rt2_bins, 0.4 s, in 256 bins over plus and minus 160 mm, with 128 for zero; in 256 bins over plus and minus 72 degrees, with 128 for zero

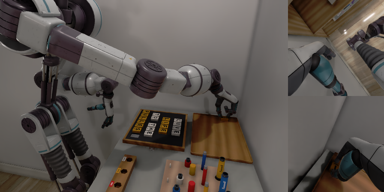R 820 275 858, -2 11 -99, 99 11 -1, 12, tips 21 35 153, 23 81 155, 9 54 93. L 61 233 768, -77 10 -63, -63 -2 78, 119, tips 21 14 152, 30 -130 154, 6 -130 154. Base. Camera 603 -848 1374, -20 91 -36, 98 22 1

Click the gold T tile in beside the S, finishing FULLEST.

0 128 128 128 128 128 128 253 128 135 128 129 121 128 128 128 128 128 128 128 128 128 128 0 128 128 128 128 128 128 128 128 128 128 128 128
